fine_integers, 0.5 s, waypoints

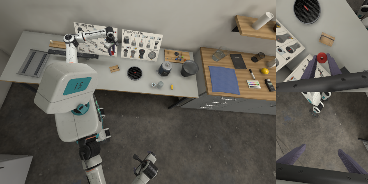R 328 -430 254, 0 0 -100, 90 43 0, 128. L 386 543 190, 0 0 -100, -83 -55 0, 38. Base. Camera 238 -240 1218, 23 29 -93, 93 -34 12
32752,-42962,25426,16775,26535,25,12800,38632,54263,18981,-27655,14860,30,3795,0,0,0

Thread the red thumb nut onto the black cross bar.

32965,-42912,25387,16782,26548,13,12800,38651,54305,18972,-27663,14860,57,2797,1164,30,1255
